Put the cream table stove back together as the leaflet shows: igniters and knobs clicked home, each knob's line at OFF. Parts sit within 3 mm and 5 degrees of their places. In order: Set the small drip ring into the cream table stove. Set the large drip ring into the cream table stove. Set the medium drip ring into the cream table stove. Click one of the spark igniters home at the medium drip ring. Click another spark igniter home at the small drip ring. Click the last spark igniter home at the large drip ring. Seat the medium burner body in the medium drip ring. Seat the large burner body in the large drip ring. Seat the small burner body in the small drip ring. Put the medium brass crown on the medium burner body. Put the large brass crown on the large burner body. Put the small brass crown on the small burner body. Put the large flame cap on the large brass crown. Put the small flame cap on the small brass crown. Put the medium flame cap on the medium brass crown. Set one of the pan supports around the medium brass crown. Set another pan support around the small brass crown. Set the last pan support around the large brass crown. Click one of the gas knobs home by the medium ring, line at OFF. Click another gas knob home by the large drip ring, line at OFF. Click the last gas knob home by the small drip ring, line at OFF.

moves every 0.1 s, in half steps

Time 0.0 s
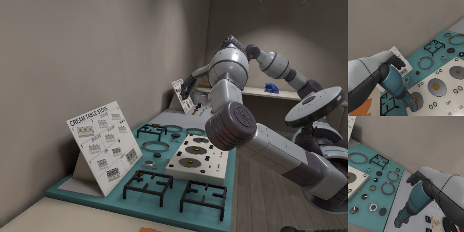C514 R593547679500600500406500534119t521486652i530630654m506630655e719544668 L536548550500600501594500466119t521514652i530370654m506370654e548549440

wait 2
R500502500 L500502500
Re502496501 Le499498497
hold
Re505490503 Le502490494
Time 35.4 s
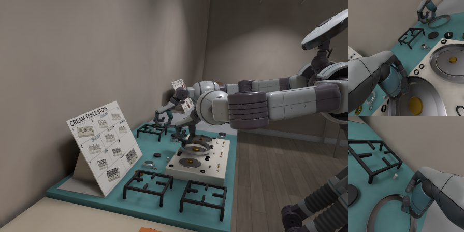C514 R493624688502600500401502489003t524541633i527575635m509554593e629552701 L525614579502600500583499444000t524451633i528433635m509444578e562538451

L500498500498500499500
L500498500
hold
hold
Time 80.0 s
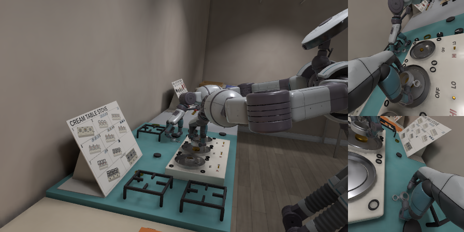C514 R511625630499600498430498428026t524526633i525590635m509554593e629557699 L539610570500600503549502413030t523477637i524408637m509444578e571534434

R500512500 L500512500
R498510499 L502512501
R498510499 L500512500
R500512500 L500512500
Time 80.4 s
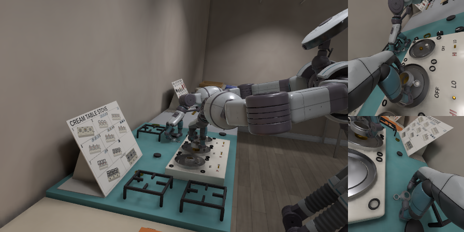C514 R511627630499600498430498428026t524526633i525590635m509554593e629558698 L539612570500600503549502413030t523477637i524408637m509444578e571535434

R500512500 L500510500
R500512500 L500510500
R500512500 L500510500
R500510500 L500512500
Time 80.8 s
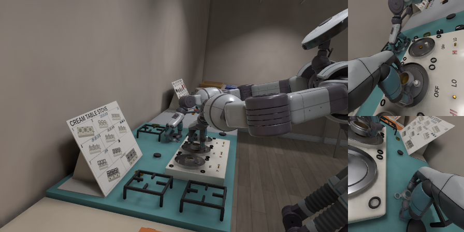C514 R511629630499600498430498428026t524526633i525590635m509554593e629559698 L539615570500600503549502413030t523477637i524408637m509444578e571537434

R500506500 L502512501
L500512500
L500512500
L500510500
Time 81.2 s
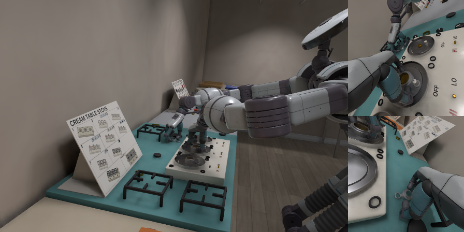C514 R511630630499600498430498428026t524526633i525590635m509554593e629560698 L539617570500600503549502413030t523477637i524408637m509444578e571538434

hold
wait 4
Rt500503500i500497500 L500502500t500495499i500504499
Rt500507500i501493500 L500500500t500501500i500501500
Rt500510500i501490500 L500498500t500501501i500500501
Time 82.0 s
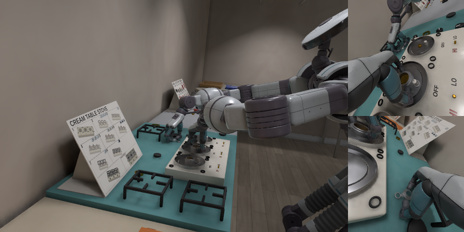C514 R511630630499600498430498428019t524530633i525586635m509554593e629560698 L539617570500600503549502413032t523478637i524407637m509444578e571538434

Rt501500500i500499500 L500496500t499501502i500499502
Rt500501500i500499499m500500498 L500494500t497500503i499499503
Rt501504498i501496497m500499496 L500492500t499500503i499499503
Rt500507498i501493497 L498490499t499503506i498498506
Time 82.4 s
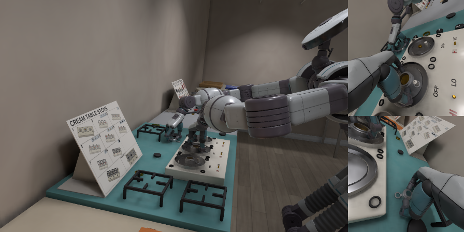C514 R511630630499600498430498428017t524532633i526584634m509554590e629560698 L539615570500600503549502413034t521480640i523406641m509444578e571538434

R500498500m500500496 L500488500i499498505
R500486500t500508498i501492498m500500496 L500480500t500502503m500500502
R501470498i501492498m500500496e502480508 L501468498t502498496i501500497m500501515e501478498
R509442494m500500496e504468515 L499442487500502500500t501495496i500501499m500501514e507462486
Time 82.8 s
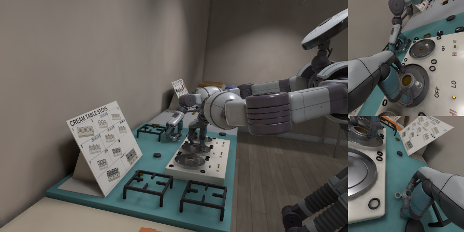C514 R511626630499600498430498428016t524533633i526584635m509554586e629558698 L539611570500600503549502413035t523481642i523404643m509446586e572535434

R522420489i501491498m500500496e513462521 L496422471t501498496i500499498e518454471
R546410476t501508497m500500496e524460529 L495420436498504499500i500500498e539456447
R568416464e533462533 L494434406498506499500t500502499i500500498e559462429
R586442452m500501497e541472533 L492462388498508499500e571476420
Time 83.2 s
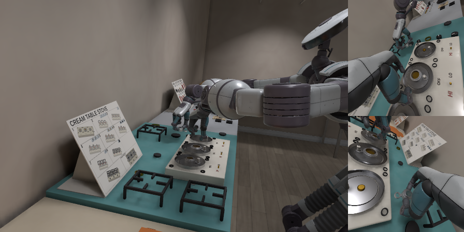C514 R521609624498600499430498428015t524533633i525583635m509554581e633550704 L538596556500600502546502411034t523480640i523404641m509446592e579527424

R595466449e543484529 L490482391497506498500
R599490447e542492527 L492498417497504498500
R597500450m500501499e540498523 L493500447498504499500
R584504456e532500517 L497502476
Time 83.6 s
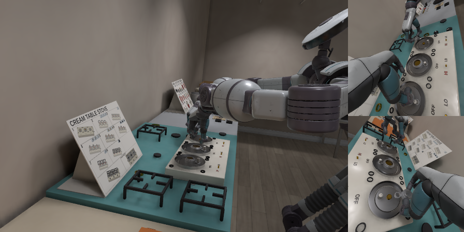C514 R541606614498600499430498428016t524533633i525584635m509555579e642548709 L536595540500600501543501410035t523480639i523404641m509446592e590525412

R567506466e524502511 L498500492
R543512476
R522518489
R508514496
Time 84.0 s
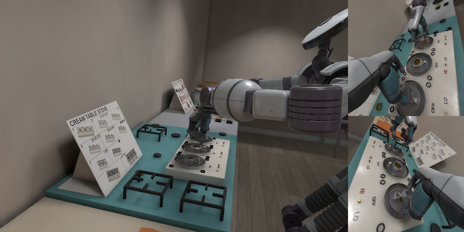C514 R549609609498600499430498428016t524533633i525584635m509555579e646549711 L536595540500600501543500410035t523480639i523404641m509446592e591525412

hold
hold
R500498500
hold
hold
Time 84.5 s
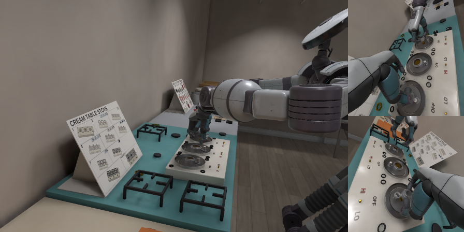C514 R549609609499600498430498428016t524533633i525584635m509555579e646549711 L536595540500600500543500410035t523480639i523404641m509446592e591525412

hold
R500502500498496499500
R500506500497492501500
R500508500497490501500
R500510500
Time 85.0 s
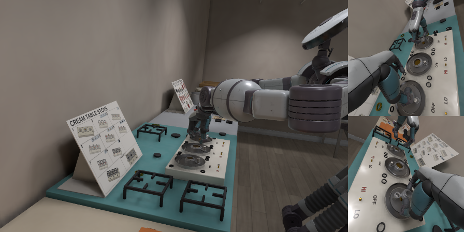C514 R549610609499600497434497425016t524533633i525584635m509555579e646550711 L536595540500600500543500410035t523480639i523404641m509446592e591525412

R500510500
R500512500
R500512500
R500512500
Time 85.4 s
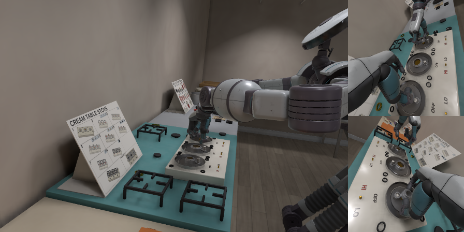C514 R549612609499600497434497425016t524533633i525584635m509555579e646551710 L536595540500600500543500410035t523480639i523404641m509446592e591525412

R500510500
R500510500
R500510500
R500512500
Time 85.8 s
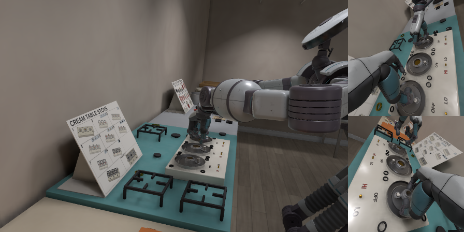C514 R549614609499600497434497425016t524533633i525584635m509555579e646552710 L536595540500600500543500410035t523480639i523404641m509446592e591525412

R500510500
R500510500
R500510500
R500512500
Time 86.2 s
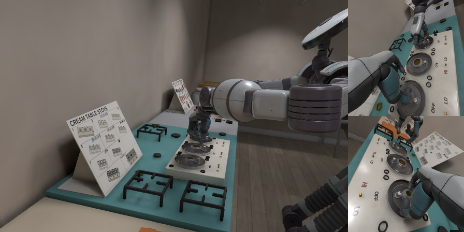C514 R549616609499600497434497425016t524533633i525584635m509555579e646553710 L536595540500600500543500410035t523480639i523404641m509446592e591525412

R500510500
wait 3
L498500499
hold
hold
